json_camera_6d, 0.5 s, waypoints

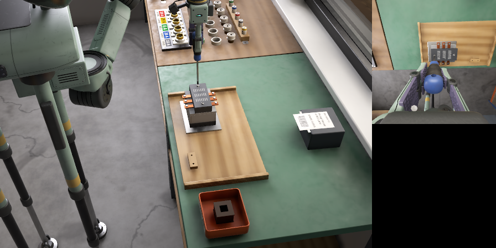R 35 -258 1332, 1 73 69, 11 68 -72, 31. Base. Camera 1012, -1 -72 -69
{"arm": {"position": [0.035, -0.258, 1.332], "rotation": [0.993, -0.087, 0.073, 0.113, 0.683, -0.722], "gripper": 0.031}, "base": [0.000, 0.000, 0.000]}

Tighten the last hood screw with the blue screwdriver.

{"arm": {"position": [0.035, -0.256, 1.330], "rotation": [0.467, -0.613, 0.637, 0.884, 0.313, -0.347], "gripper": 0.022}, "base": [0.000, 0.000, 0.000]}
